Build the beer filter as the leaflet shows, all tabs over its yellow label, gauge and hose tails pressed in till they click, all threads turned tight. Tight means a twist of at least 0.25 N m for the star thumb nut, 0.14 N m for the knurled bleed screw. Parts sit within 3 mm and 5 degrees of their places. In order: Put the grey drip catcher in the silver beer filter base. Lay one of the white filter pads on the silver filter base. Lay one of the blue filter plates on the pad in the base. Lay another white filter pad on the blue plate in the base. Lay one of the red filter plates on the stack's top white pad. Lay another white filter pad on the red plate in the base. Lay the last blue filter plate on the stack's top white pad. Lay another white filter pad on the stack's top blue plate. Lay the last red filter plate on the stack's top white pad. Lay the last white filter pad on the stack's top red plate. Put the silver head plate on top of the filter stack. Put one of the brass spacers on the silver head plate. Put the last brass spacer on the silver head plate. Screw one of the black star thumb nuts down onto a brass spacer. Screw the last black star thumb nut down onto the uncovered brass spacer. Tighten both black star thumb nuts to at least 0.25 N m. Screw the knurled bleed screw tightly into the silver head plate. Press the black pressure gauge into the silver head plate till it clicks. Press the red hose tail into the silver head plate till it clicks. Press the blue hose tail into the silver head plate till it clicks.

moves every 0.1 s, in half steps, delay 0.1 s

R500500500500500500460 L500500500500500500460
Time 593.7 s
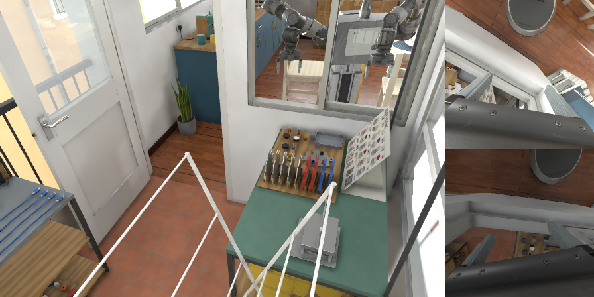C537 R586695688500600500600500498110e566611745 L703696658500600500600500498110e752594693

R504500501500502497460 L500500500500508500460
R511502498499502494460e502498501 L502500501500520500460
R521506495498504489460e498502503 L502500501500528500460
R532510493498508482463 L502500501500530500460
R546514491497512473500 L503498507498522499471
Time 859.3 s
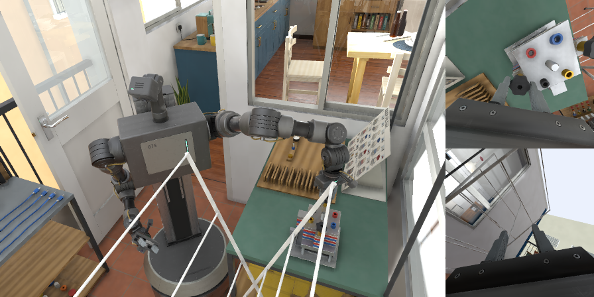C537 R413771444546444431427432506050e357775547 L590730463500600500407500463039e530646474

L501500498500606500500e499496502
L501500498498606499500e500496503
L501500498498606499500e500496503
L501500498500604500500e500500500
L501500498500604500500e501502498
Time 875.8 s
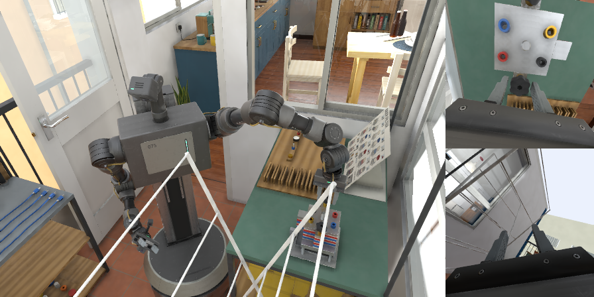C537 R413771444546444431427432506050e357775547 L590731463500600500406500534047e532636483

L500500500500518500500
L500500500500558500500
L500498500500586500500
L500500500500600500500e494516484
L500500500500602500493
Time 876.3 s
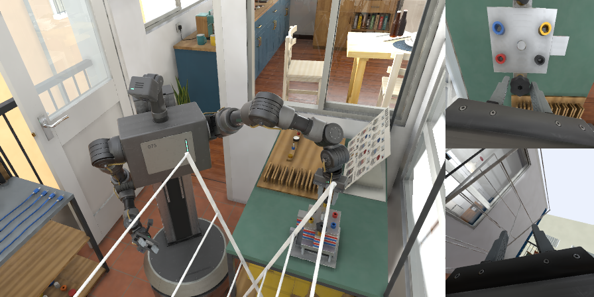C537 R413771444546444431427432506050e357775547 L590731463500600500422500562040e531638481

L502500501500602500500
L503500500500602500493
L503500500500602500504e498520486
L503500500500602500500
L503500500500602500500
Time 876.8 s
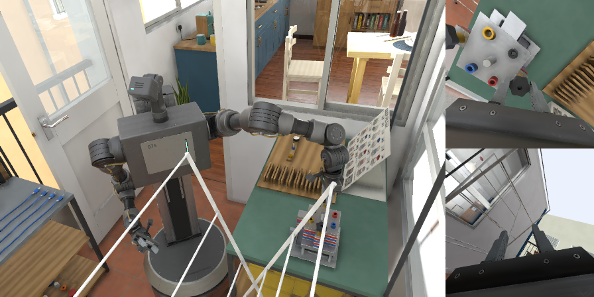C537 R413771444546444431427432506050e357775547 L590731463500600500514500599039e530644476

L503500500500600500500
L503500500498588499500e496516488
L503500500498568499500
L501500498500538500500
hold
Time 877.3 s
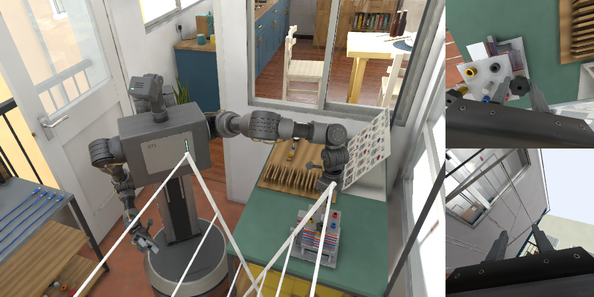C537 R413771444546444430427432506050e357774547 L590731463500600500576500565039e530648473

hold
L501500498498502499515
hold
hold
hold
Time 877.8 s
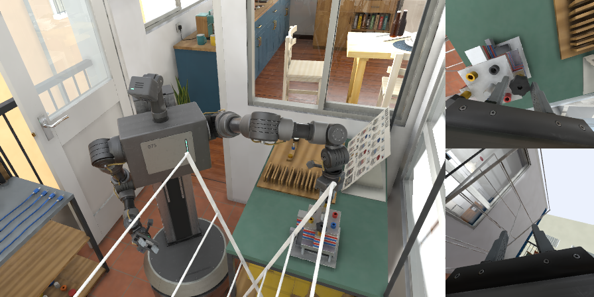C537 R413771444546444431427432506050e357775547 L590731463500600500580500560053e530649473

hold
L499492502
L500486500
L497476493501494498500
L493470485500488500500
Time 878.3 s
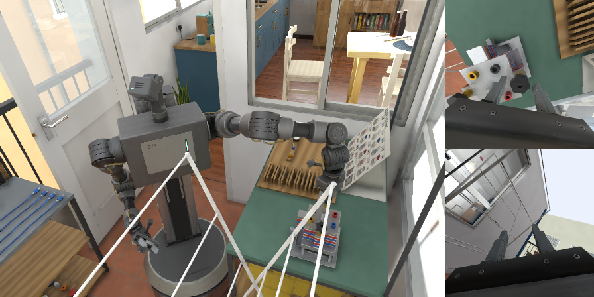C537 R413771444546444431427432506050e357775547 L590729463500600500580500561054e530648473

L488470472500480500500
L485474462500472500500
L482482453500468500500
L480490449500464500500
L479496446500462500500e498490506
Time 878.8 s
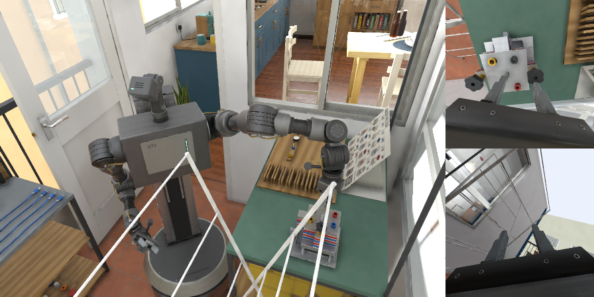C537 R413771444546444431427432506050e357775547 L586723452500600500560500580054e527643475

L477498445500462500500
L477500445500462500500
L477502445499464502500
L480506449499464502500
L481510455498462499500
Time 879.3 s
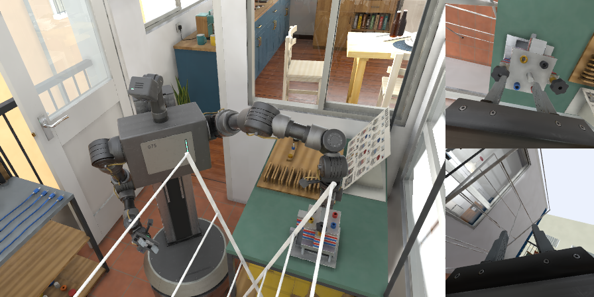C537 R413771444546444430427432506050e357775547 L580723438500600500532500595054e528643475

L485518462498466499500
L486524468500472500500e503524485
L492530480500480500500e504532481
L496530488500490500500e497528483
L497522493500496500500e498520489
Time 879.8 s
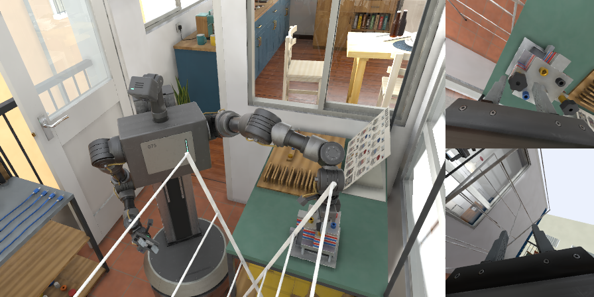C537 R413771444546444430427432506050e357774547 L577729430500600501506499600054e528648472

L498512499498494499493
L499506502498476499500
L500502500499454502500
L501500498499426502500e506502502
L502500501500402500500
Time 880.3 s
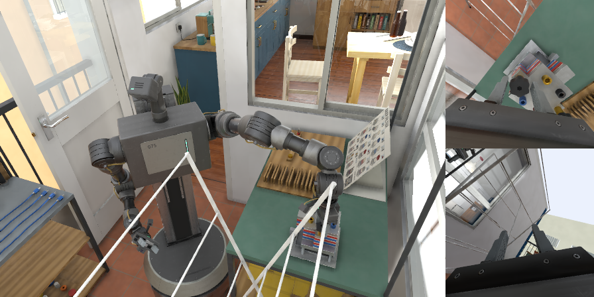C537 R413771444546444431427432506050e357775547 L577731429500600500472500596047e528650471

L500500500500392500500e498500499
L497498500500390500500e500504497
L499500502500390500500e500504497
L500500500500390500500e502498501
L500500500500390500500e502500501
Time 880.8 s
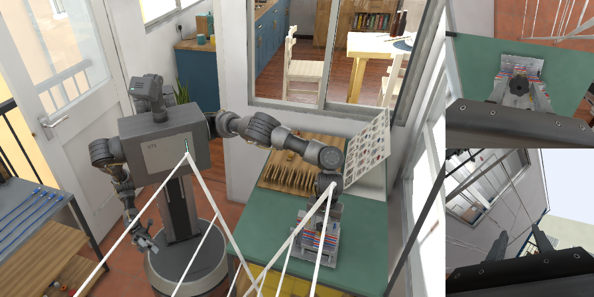C537 R413771444546444430427432506050e357775547 L577732430500600500403500525047e528650471

L500498500500390500500e500502500
L500500500500390500500e500500500
L500500500500392500500e500500500
L500500500500390500500
L500500500500394500500e500498500
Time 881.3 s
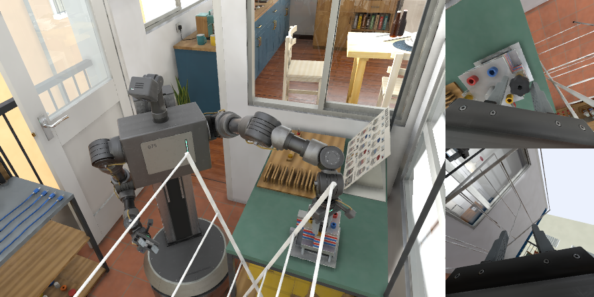C537 R413771444546444431427432506050e357775547 L577732430500600500422500438047e528650471

L500498500500410500500e501506496
L500500500500430500460
L500500500500474500460
L500500500500516500460
L500500500500560500490
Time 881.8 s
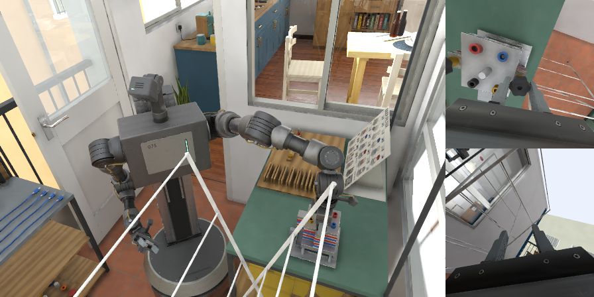C537 R413771444546444430427432506050e357775547 L577732429500600500467500406039e528650471

L500500500500590500490
L500500500500602500490
L500500500500606500500e498510496
L500500500500606500500e498504499
L500500500500606500500e497500500
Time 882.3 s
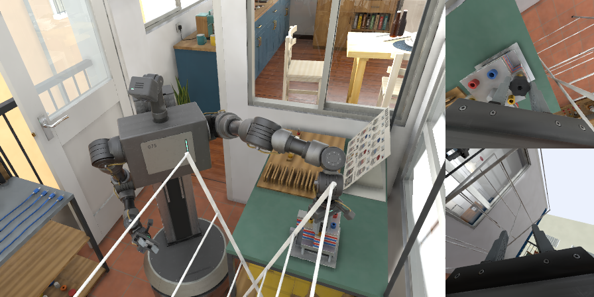C537 R413771444546444431427432506050e357775547 L577732429500600500404500471038e528654469

L500500500500606500500e496502499
L500500500500608500500e497498500
L500500500500608500500e500500500
L500500500500604500500e498502499
L500500500500590500500e498502499
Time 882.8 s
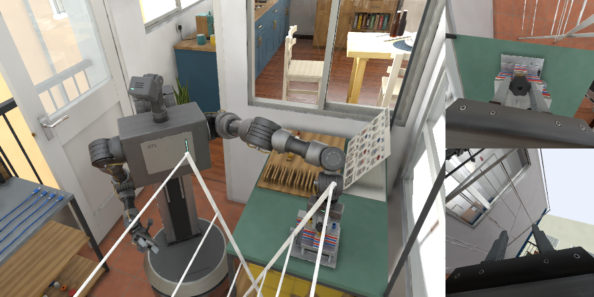C537 R413771444546444431427432506050e357775547 L577732429500600500417500556038e529654469

L500500500500570500500
L497500500500540500500e497498500
L497500500500516500500
hold
hold
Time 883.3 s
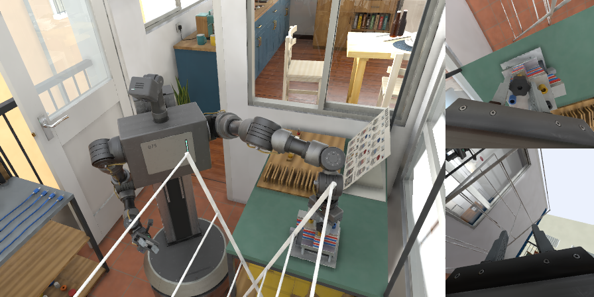C537 R413771444546444431427432506050e357775547 L577732429500600500446500584038e528654469

L499500502500528500500
L499502502500558500500e500504497
L497504500500578500500e497500498
L497504500500588500500
L497506500500584500500e498504496
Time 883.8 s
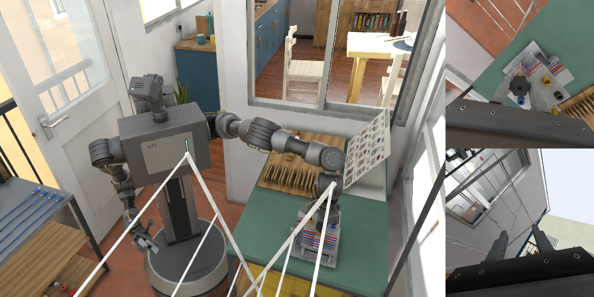C537 R413771444546444430427432506050e357775547 L577732429500600500487500599038e528654469

L497506500500570500500
L499506502500542500500
hold
L500506500
hold
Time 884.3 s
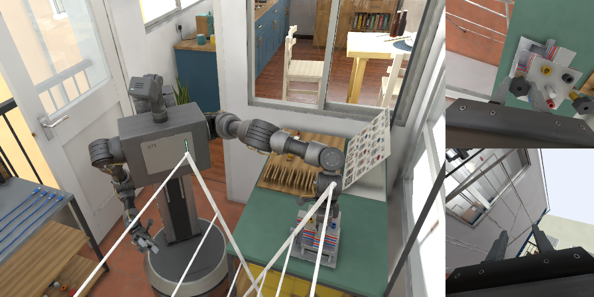C537 R413771444546444431427432506050e357775547 L577732429501600500526500596039e527655468

L500506500502508501500
L500506500502530501500e503496502
L502506501500554500500
L502506501500566500500e500500500
L500506500502564501500
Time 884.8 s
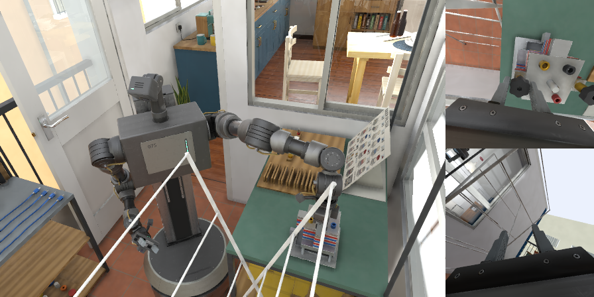C537 R413771444546444431427432506050e357774547 L577732429501600500550500586039e528654469

L500506500500540500500
hold
hold
L500504500502504501500
hold
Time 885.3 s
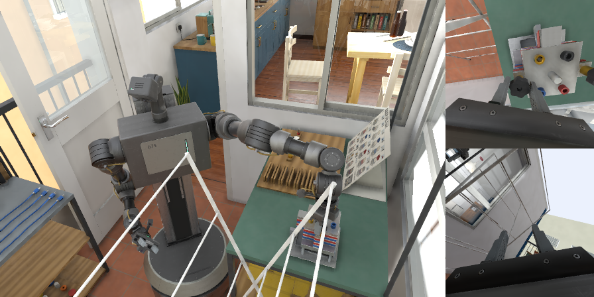C537 R413771444546444431427432506050e357775547 L577732430501600500568500573039e527655468

hold
hold
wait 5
L500504500500502500515
hold
hold
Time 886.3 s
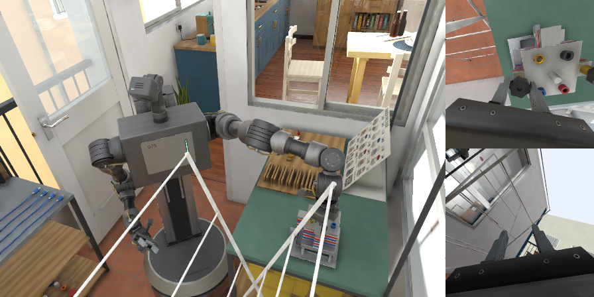C537 R413771444546444431427432506050e357775547 L577732430500600500569500572041e528655469

hold
hold
L500494500
L502486501e504484508
L504478505500494500500e504472515
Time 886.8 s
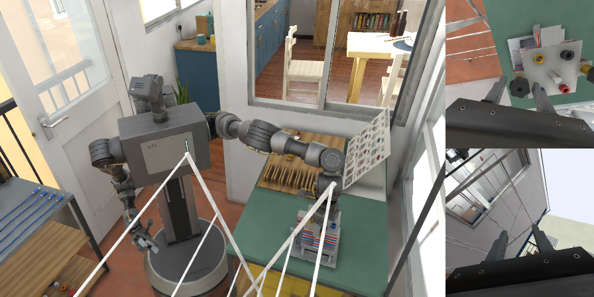C537 R413771444546444430427432506050e357775547 L577732429500600500570500572054e528654469

L505470513500490500500
L509468526500482500500
L514470536500474500500
L522474549501466498500
L523484555500464500500
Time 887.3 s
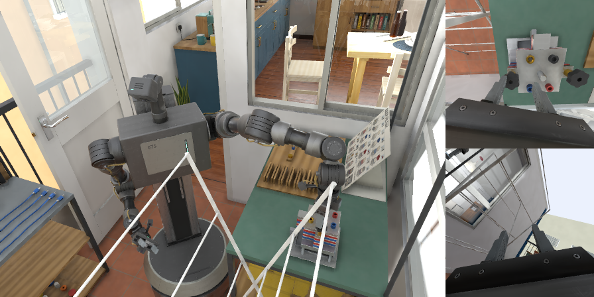C537 R413771443546444430427432506050e357775547 L579725435500600500557500582054e528648472

L521492554500462500500
L519496553500462500500
L521498554502462501500
L523498555502462501500
L521502554500462500500
